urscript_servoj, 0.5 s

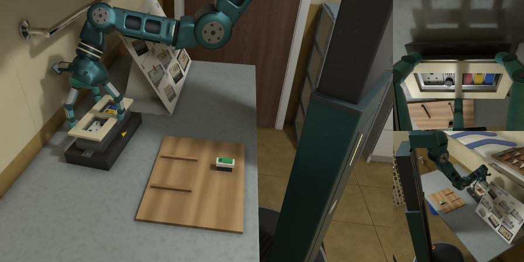R joints -40 24 76 29 -76 135, 401 346 93, -7 -3 -100, -8 -100 3, 127, tips 0 -78 152, 67 39 152, -53 30 154. Torso joints 796. Base. Camera -264 747 572, 51 -63 -59, -77 -64 2
servoj([-0.7067, 0.4212, 1.3331, 0.5094, -1.3191, 2.3617])
rq_move(36)
set_thumb([0.000, -0.078, 0.152])
set_index([0.067, 0.039, 0.152])
set_middle([-0.053, 0.030, 0.154])
set_torso([0.796])
set_base([0.000, 0.000, 0.0000])

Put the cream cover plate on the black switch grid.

servoj([-0.7078, 0.4178, 1.3021, 0.5109, -1.2837, 2.3498])
rq_move(61)
set_thumb([0.000, -0.076, 0.153])
set_index([0.064, 0.037, 0.153])
set_middle([-0.030, 0.018, 0.153])
